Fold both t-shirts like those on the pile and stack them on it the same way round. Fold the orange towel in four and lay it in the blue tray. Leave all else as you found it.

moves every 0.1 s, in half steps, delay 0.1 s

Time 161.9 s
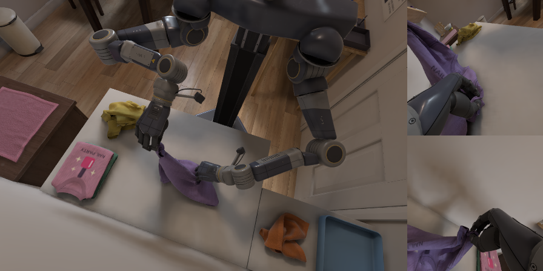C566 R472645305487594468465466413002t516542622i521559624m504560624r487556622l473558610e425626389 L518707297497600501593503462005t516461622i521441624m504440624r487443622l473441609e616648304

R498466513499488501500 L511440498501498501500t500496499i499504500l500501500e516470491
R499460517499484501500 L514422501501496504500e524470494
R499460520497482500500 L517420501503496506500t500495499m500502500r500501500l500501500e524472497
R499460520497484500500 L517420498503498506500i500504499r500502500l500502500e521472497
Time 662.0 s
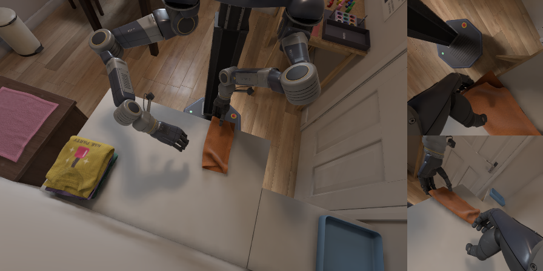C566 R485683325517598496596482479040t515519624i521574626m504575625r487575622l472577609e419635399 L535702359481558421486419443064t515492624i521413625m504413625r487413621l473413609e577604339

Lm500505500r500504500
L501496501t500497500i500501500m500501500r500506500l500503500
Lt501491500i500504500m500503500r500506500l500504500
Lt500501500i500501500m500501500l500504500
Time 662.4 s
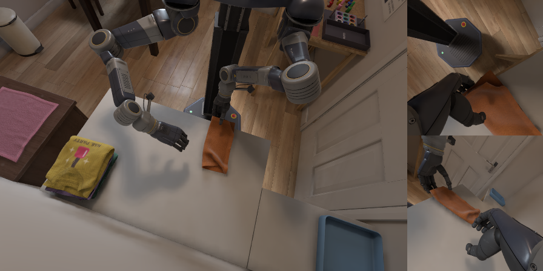C566 R485683324517598496596482479040t515519624i521574626m504575625r487575622l472577609e419635399 L535700359481558420487418444055t515487624i521417625m504416625r487419621l473418609e577603339

L503500503t500496500i500504500m500503500r500504500l500504500
Lt500499500m500503500r500500501l500499500
Lt500495500m500501500r500502500l500502500
Lt501489499i500506500m500503500r500503500l500503500
Lt500501500i500501500m500502500r500499500l500499500
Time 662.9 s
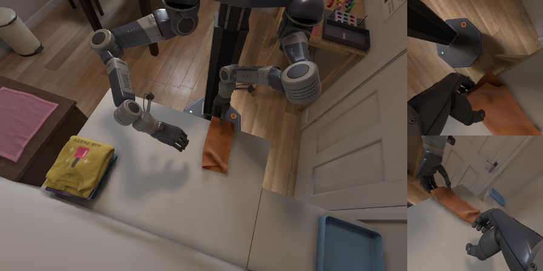C566 R485683325517598496596482479040t515519624i521574626m504575625r487575622l472577609e419635399 L535700359481558420487418444047t515483624i521421625m504419625r487422622l473421609e577603339

L503500503t500501500i500502500m500505500r500501500l500501500
L501502504
L501506504t500496500i500505500m499505500r500505500l500505500
L501506504t500499500i500501500m499500500r500506500l500505500
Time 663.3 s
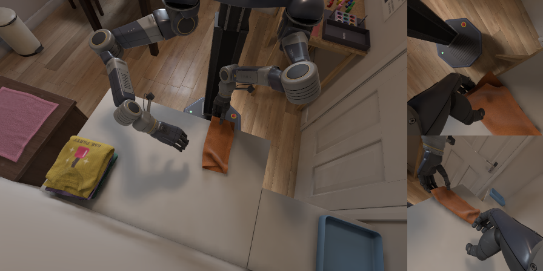C566 R485683325517598496596482479040t515519624i521574626m504575625r487575622l472577609e419635399 L535701359481558420487418444042t515482624i521424625m504424625r487424622l473422609e576604339

L503506503t500494499i500503499m500501499r500505500l500505500
L503506503t500496500i500505500m500505500r500504500l500504500
L503506506i500504500m500510500r500505500l500505500
L503506506t500497500i500504500m500504500r500505500l500505500
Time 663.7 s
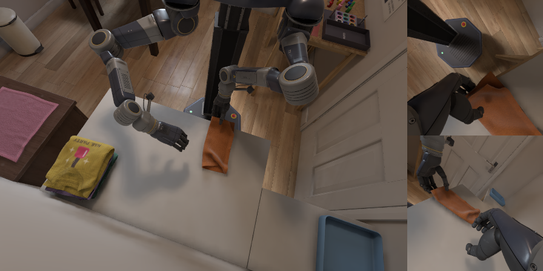C566 R485683324517598496596482479040t515519624i521574626m504575625r487575622l472577609e419635399 L535702360481558420487418444032t515476624i521430625m504429625r487430622l473429609e576605339

L503506506t500491500i500504500m500505500r500505500l500505500
L503506506t500496500i500504500m500504500r500505500l500505500
L503506506t500491500i500510500m500509500r500505500l500505500
L503504506t500498500i500502500m500501500l500503500
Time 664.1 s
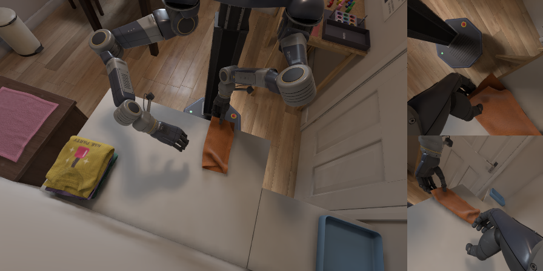C566 R485683325517598496596482479040t515519624i521574626m504575625r487575622l472577609e419635399 L536704361481557420487418444020t516470624i521435625m504436625r487437622l473435609e575607339

L503502506i500502500m500502500r500503500l500503500
L503502503t500499500i500501500r500505500l500505500
Lt500492498i500506499m500503499
Lt500499500i500501500m501500500r500502500l500502500
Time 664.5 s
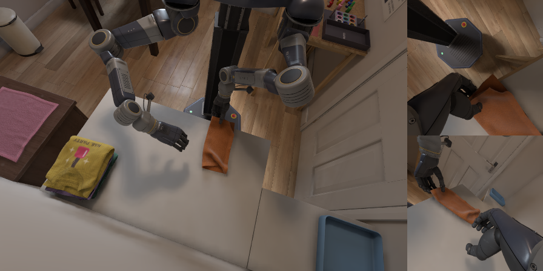C566 R485683325517598496596482479040t515519624i521574626m504575625r487575622l472577609e419635399 L536705361481558420487418444013t516467624i521439625m504439625r487442622l472440609e575607339

Lt500496499i500502499m500501500r500501500l500501500
Lt501492497i500504498m500503499r500501500l500501500
Lt501486495i499508498m500505499
Lm500504499
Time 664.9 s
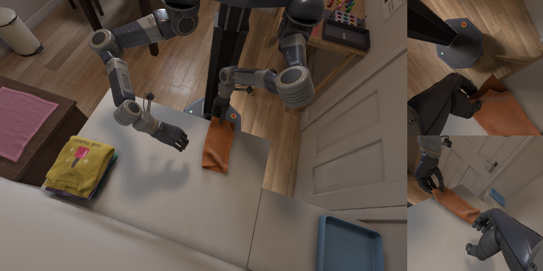C566 R485683325517598496596482479040t515519624i521574626m504575625r487575622l472577609e419635399 L536705361481558420487418444004t516461622i521442624m504441624r487444622l473442609e575607339

Lr500501500l500501500
Lt501489496i500506498m500503499r500502500
Li500507498l500502500
Lt501488496
hold
Lm500503499r500501500
Lt501488496i500508497m500504499l500501500
L500484500504500499500
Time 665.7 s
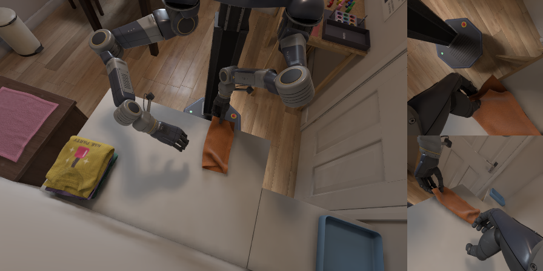C566 R485683325517598496596482479040t515519624i521574626m504575625r487575622l472577609e419635399 L536705361481558420487418444002t515460623i521443625m504443625r487447622l473445609e575607339

L500460497513500496500t501487495r500501500
L499442493520500495500
L498438491524500494500i499509497
L498438489524500494500e555448507
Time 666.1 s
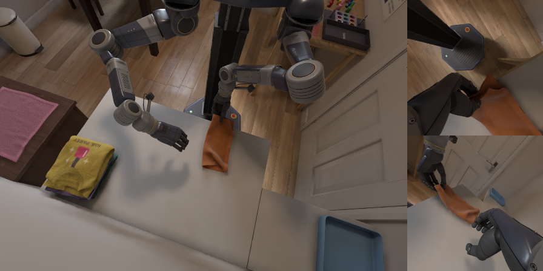C566 R485683324517598496596482479040t515519624i521574626m504575625r487575622l472577609e419635399 L535696360483567427485425435001t516459623i521443625m504444625r487448622l473446609e584597339

L496440484523500493500e552458507
L497440481523500493500e551474505
L497440481523498495500l500501500e549486504
L498442480523500495500e541492503
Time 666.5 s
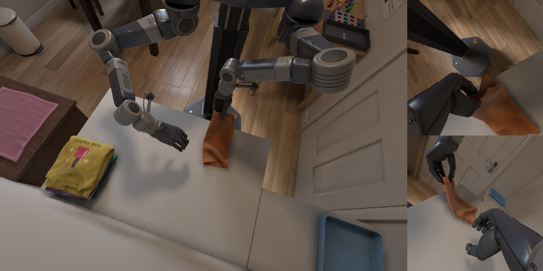C566 R485683325517598496596482479040t515519624i521574626m504575625r487575622l472577609e419635399 L534683357486579441481439423001t516459623i521442625m504444625r487448622l473446609e596590340

L497444479522500494500e530496503
L495444477522500494500e518498502
L494444476519500494500
L494446476517500495500
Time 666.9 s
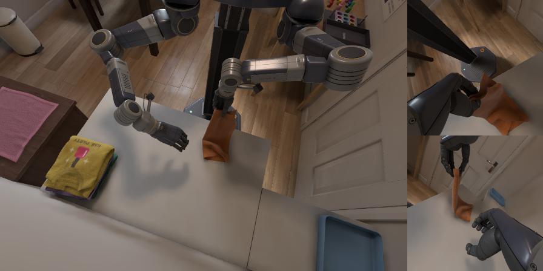C566 R485683324517598496596482479040t515519624i521574626m504575625r487575622l472577609e419634399 L533671352490589455479454414001t516459623i521442625m504443625r487448622l473446609e601589341

L494446473516500496500
L493446471516500496500e496496501
L493448471516498496500m501504498e487494501
L493448471514500495500e484496501
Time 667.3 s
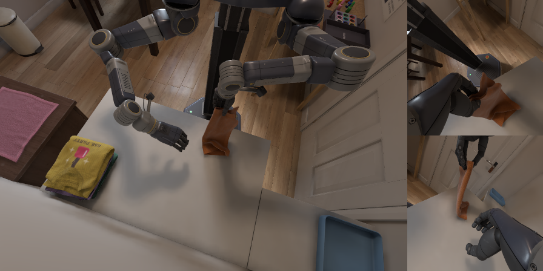C566 R485683324517598496596482479040t515519624i521574626m504575625r487575622l472577609e419634399 L532659346492594467478466408001t516459622i521442625m504443625r487448622l473446609e600589341

L493448471514500495500e480500499
L493448471514500495500e477498499
L494448473513500496500e476496500
L493448474511500498500e473496500
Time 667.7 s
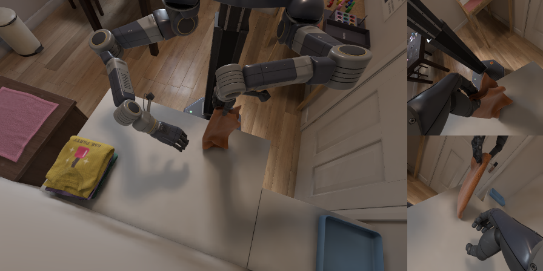C566 R485683324517598496596482479040t515519624i521574626m504575625r487575622l472577609e419634399 L530648340495597478477478405001t516458622i521442625m504443625r487448622l473446609e596588341

L493448474510500496500e469496501
L493448471510500496500e464496503
L493450471510500496500e463490507
L495464480507500499500e468482510
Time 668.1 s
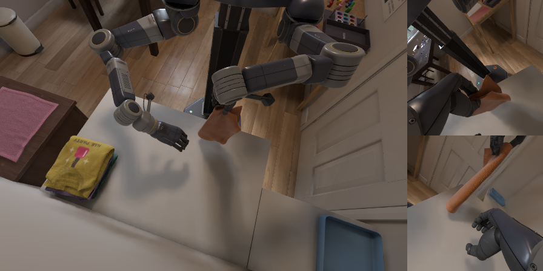C566 R485683325517598496596482479040t515519624i521574626m504575625r487575622l472577609e419634399 L528637334497599487477487404001t516458622i521442626m504443625r487448622l473446609e589586342

L499484493e485486508
hold
hold
hold
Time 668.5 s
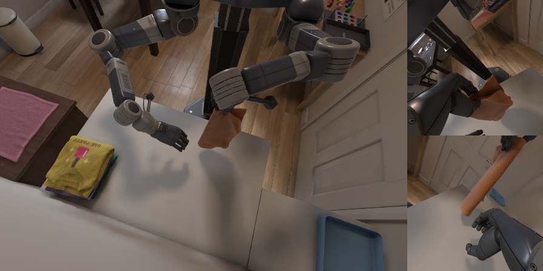C566 R485683325517598496596482479040t515519624i521574626m504575625r487575622l472577609e419635399 L527633332497599489477489403001t516458622i521442626m504443625r487448622l473447609e587584343

hold
hold
L503498503
hold
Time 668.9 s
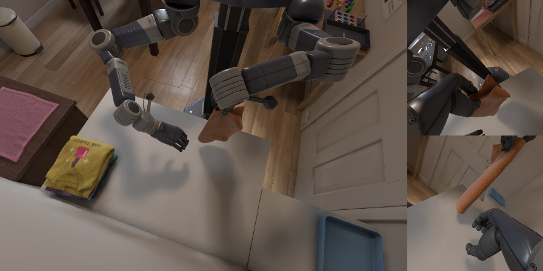C566 R485683324517598496596482479040t515519624i521574626m504575625r487575622l472577609e419635399 L527634332497599489477489403001t516458622i521442626m504443625r487448622l473447609e587584343

hold
hold
hold
hold
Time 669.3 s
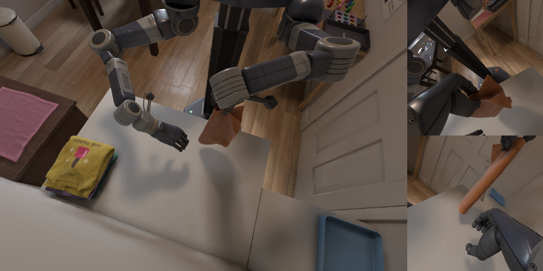C566 R485683324517598496596482479040t515519624i521574626m504575625r487575622l472577609e419635399 L527633332497599489477489403001t516458622i521442626m504443625r487448622l473447609e587584343

hold
hold
hold
hold
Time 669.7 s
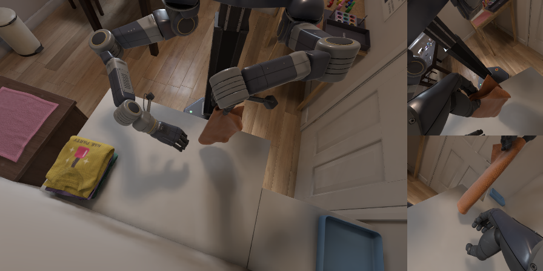C566 R485683324517598496596482479040t515519624i521574626m504575625r487575622l472577609e419635399 L527633332497599489477489403001t516458622i521442626m504443625r487448622l473447609e587584343

hold
hold
hold
hold
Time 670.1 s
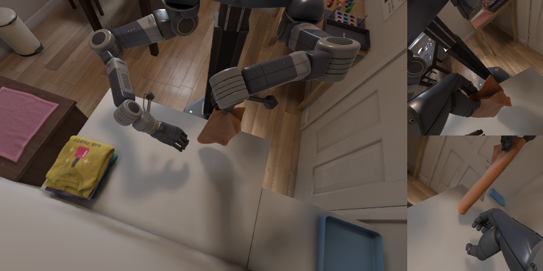C566 R485683324517598496596482479040t515519624i521574626m504575625r487575622l472577609e419635399 L527633332497599489477489403001t516458622i521442626m504443625r487448622l473447609e587584343

hold
hold
hold
hold
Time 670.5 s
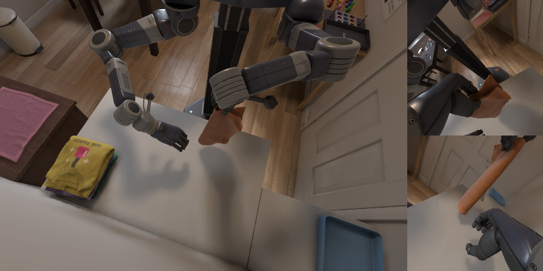C566 R485683324517598496596482479040t515519624i521574626m504575625r487575622l472577609e419635399 L527633332497599489477489403001t516458622i521442626m504443625r487448622l473447609e587584343

hold
hold
hold
hold
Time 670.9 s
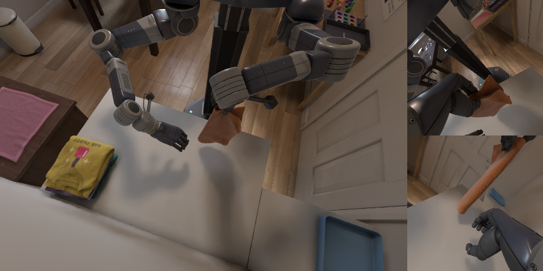C566 R485683324517598496596482479040t515519624i521574626m504575625r487575622l472577609e419635399 L527633332497599489477489403001t516458622i521442626m504443625r487448622l473447609e587584343

hold
hold
hold
hold
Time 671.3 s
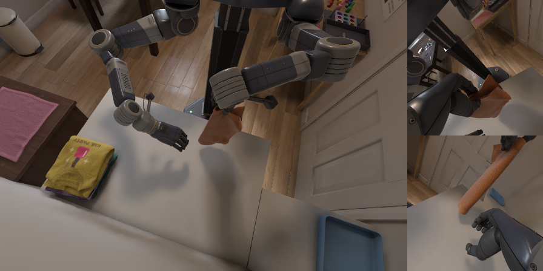C566 R485683324517598496596482479040t515519624i521574626m504575625r487575622l472577609e419635399 L527633332497599489477489403001t516458622i521442626m504443625r487448622l473446609e587584343

hold
hold
hold
hold
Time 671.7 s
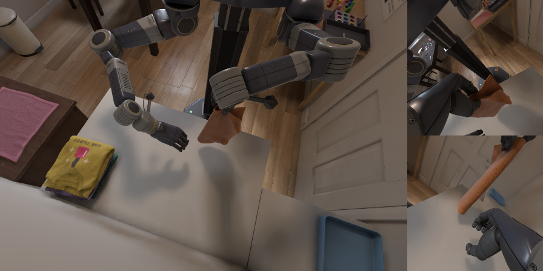C566 R485683324517598496596482479040t515519624i521574626m504575625r487575622l472577609e419635399 L527633332497599489477489403001t516458622i521442626m504443625r487448622l473447609e587584343

hold
hold
hold
hold
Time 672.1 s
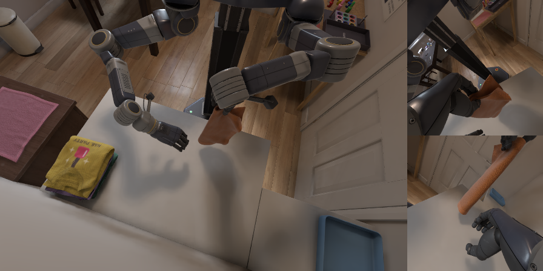C566 R485683324517598496596482479040t515519624i521574626m504575625r487575622l472577609e419635399 L527633332497599489477489403001t516458622i521442626m504443625r487448622l473447609e587584343

hold
hold
hold
hold
